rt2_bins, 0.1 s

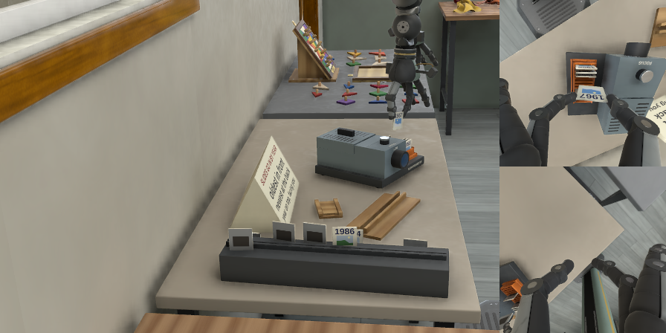R 349 -412 192, 0 0 -100, -72 -70 0, 27, tips 0 -23 145, 23 99 132, 0 21 147, -23 103 129. L 380 -46 158, 5 9 -99, 53 84 11, 43, tips 0 45 145, 23 -103 128, 0 -16 146, -23 -103 128. Base. Camera 428 1895 702, 19 -92 -34, -98 -18 -6

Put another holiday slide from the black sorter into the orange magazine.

0 128 128 128 128 128 128 200 128 128 128 128 128 128 128 128 128 128 128 128 128 127 119 128 128 128 198 128 128 128 128 128 128 128 128 128 128 128 128 128 128 128
